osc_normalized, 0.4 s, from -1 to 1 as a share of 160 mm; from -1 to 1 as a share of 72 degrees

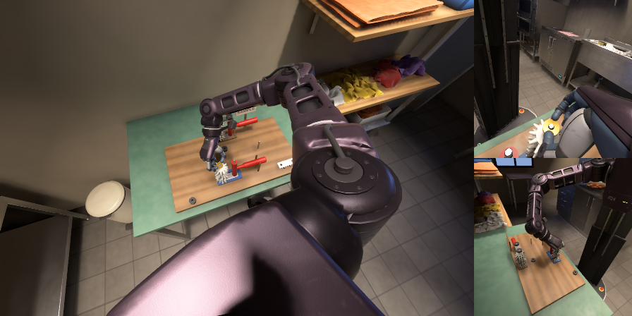R 349 -165 151, -44 -11 -89, -25 97 0, 10, tips 14 22 90, 15 53 92, 5 37 56, -8 35 51, -18 34 45. Base. Head -39 62. Camera 101 -44 710, 37 -30 -88, -64 -77 0

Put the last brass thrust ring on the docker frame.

[0.000, -0.002, -0.068, 0.000, 0.000, 0.000, 0.82, 0.000, 0.000, 0.000, 0.000, 0.000, 0.000, 0.000, 0.000, 0.000, 0.000, 0.000, 0.000, 0.000, 0.000, 0.000, 0.000, 0.000, 0.000, 0.000, 0.000]
